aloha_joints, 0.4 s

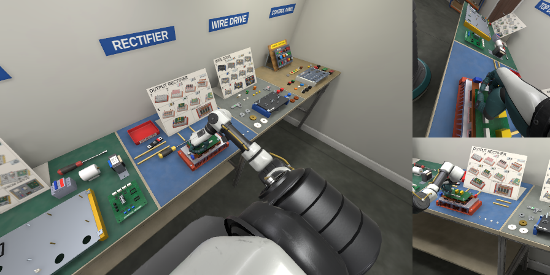R joints 10 38 100 75 -85 -57, 427 -308 83, 3 7 -100, 38 92 7, 0, tips 18 36 106, 19 56 108, 7 45 63, -10 42 56, -22 41 51. Torso joints 447. Base. Head -39 48. Camera 51 -55 698, 52 -42 -75, -63 -77 0
[0.168, 0.663, 1.744, 1.304, -1.490, -0.994, 0.00, 0.018, 0.036, 0.106, 0.019, 0.056, 0.108, 0.007, 0.045, 0.063, -0.010, 0.042, 0.056, -0.022, 0.041, 0.051, 0.447, 0.000, 0.000, 0.000, -0.685, 0.838]

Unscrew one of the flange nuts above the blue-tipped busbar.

[0.273, 0.609, 1.626, 1.335, -1.680, -1.212, 0.00, 0.019, 0.047, 0.100, 0.021, 0.044, 0.101, 0.007, 0.045, 0.063, -0.011, 0.042, 0.056, -0.021, 0.041, 0.051, 0.447, 0.000, 0.000, 0.000, -0.685, 0.838]
